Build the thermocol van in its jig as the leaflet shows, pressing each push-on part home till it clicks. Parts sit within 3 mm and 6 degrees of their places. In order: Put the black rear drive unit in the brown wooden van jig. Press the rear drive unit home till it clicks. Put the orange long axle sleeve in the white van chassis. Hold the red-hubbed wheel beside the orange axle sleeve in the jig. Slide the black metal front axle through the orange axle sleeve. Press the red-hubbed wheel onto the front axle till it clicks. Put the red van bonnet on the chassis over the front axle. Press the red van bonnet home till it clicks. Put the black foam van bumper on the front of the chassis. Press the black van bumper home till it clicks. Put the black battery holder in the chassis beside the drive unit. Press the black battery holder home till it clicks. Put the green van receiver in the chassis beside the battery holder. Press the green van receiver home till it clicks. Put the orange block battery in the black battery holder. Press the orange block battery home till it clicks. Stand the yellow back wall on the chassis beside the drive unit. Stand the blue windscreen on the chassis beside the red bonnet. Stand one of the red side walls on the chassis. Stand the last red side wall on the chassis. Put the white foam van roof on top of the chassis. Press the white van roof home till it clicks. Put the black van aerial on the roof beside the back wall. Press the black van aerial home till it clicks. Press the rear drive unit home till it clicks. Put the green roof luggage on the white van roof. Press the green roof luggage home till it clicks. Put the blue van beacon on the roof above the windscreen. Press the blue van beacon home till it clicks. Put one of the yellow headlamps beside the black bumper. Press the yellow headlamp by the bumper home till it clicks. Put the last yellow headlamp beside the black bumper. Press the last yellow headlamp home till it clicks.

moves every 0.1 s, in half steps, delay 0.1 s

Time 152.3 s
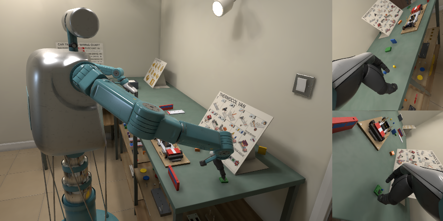C520 R562638443534594503489500599027t515518625i515576626m506544574e488565401 L445623610499600498403499523025t515481624i515425626m506457574e352563623

R518532517
R519540515500498500500
R517538507
R511532502
R506522502
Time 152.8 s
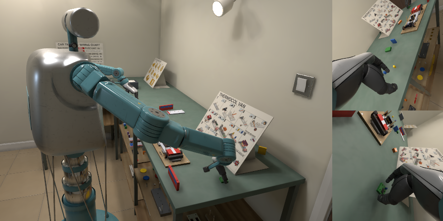C520 R566647446533594504488500599027t515518625i515576626m506544574e492573409 L445623610499600498403499523025t515481624i515425626m506457574e352563623

R504510501
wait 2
R500506500
Rt500504500i500497500
Rt500509500i500491500
Rt500513500i500487500
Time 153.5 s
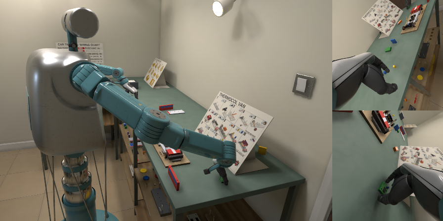C520 R566647446534594504488500599026t515519625i515575626m506544574e492574410 L445623610499600498403499523025t515481624i515425626m506457574e352563623

Rt501512500i501487500
Rt501509500i501489500
R499506497t501503499i501494498
Rt501507497i501490496m500500497
Rt501510497i502487496
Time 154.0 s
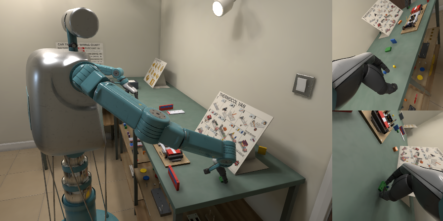C520 R566647446534594504488500599014t514527625i515568626m506544574e492574410 L445623610499600498403499523025t515481624i515425626m506457574e352563623

R499502497i502488497m500500497
R499488497t502509498m500500497
R499470502500504500500t502510497i502489497m500500497
R496448514500516500500t501507498i501493498m500500497
R488438528500528500500t500505499i500496499m500500497
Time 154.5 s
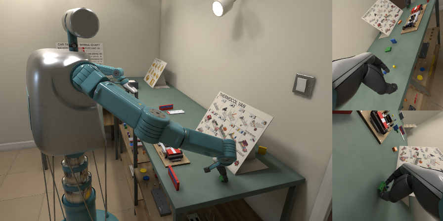C520 R566643446534594503491500600014t515526624i515566625m506544569e491570406 L445623610499600498403499523025t515481624i515425626m506457574e352563623

R480442544500534500500m500500497
R472452556500536500500t500506499i500495499
R466464562502534501500t501507499i501494499
R462472564502534501500t501509498i502492498m500501498
R457478561502534501500t501510498i502491498
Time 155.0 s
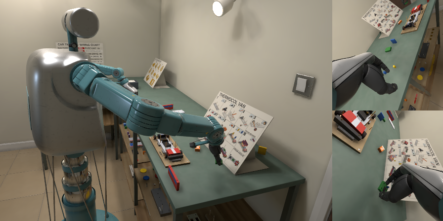C520 R560630459533594492522501598014t515526624i515567625m507544566e487560398 L445623610499600498403499523025t515481624i515425626m506457574e352563623

R451482559503534499500t500510497i501489497m500501498
R448488557502534501500m500500498
R446490556500536500500
R443492553500538500500t501510498m500500499e514514519
R441492552501538498500
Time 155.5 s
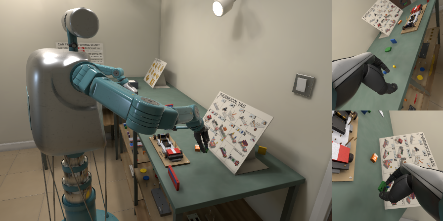C520 R546626475529594482551501586014t515527624i515566625m507545563e489562401 L445623610499600498403499523025t515481624i515425626m506457574e352563623

R440492551501536498500
R439496548500536500500
R437498547500536500500
R436500546500536500500
R435502543500536500500
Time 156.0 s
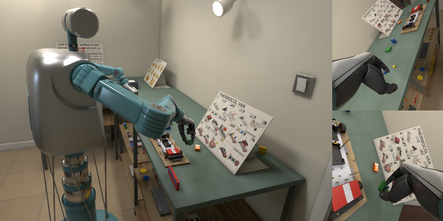C520 R529625488522594474577499564014t515526624i515566625m507545563e495572413 L445623610499600498403499523025t515481624i515425626m506457574e352563623

R435502543499536502500e522544582
R434506542499536502500
R436512542498534499500
R454536529498524499500
R478564514499514502500
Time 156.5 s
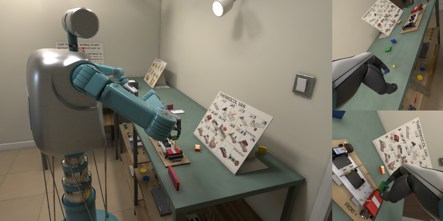C520 R512627499513594469593499537014t515526624i515566625m507545563e498585434 L445623610499600498403499523025t515481624i515425626m506457574e352563623

R493566503499506502500
R498550499i501492498
R500526500t500509498i501493499
Rt500505499i501496500
R500502500m500500502
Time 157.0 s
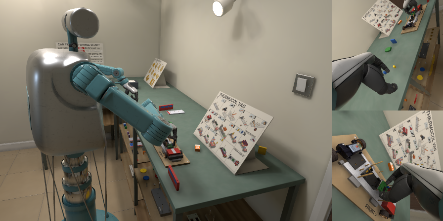C520 R510639500511594468595500533014t515527624i515567625m507545563e495589435 L445623610499600498403499523025t515481624i515425626m506457574e352563623

Rt500504499i501495499m500499503
hold
hold
hold
hold
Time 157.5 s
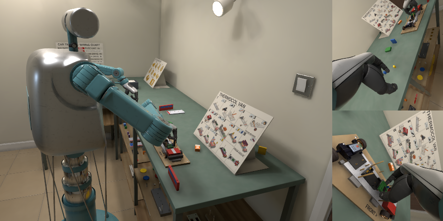C520 R510640500511594468594500533014t515526624i515567626m507544565e495589435 L445623610499600498403499523025t515481624i515425626m506457574e352563623

R498498496
R494498494501500503500
hold
R498504499
R500506500
R500506500
